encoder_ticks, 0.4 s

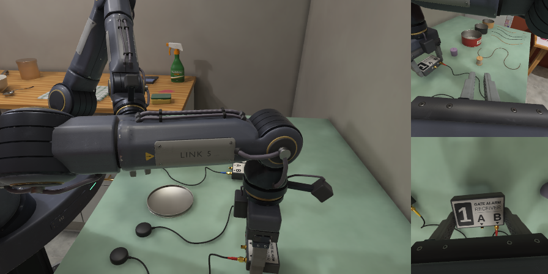R joints 2 66 35 38 -51 90 15, 660 -152 63, -1 0 -100, 9 -100 0, 84. L joints -12 27 26 120 -27 -12 -7, 435 -124 181, 46 -79 -41, -87 -50 0, 15. Torso joints 511. Camera 640 -515 467, -18 87 -46, 98 21 1
2072,2794,2450,2479,1471,3071,2217,84,1912,2357,2341,3409,1737,1911,1971,15,511

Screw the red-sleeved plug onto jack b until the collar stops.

2062,2856,2430,2441,1456,3025,2181,72,1912,2357,2341,3409,1737,1911,1972,15,511
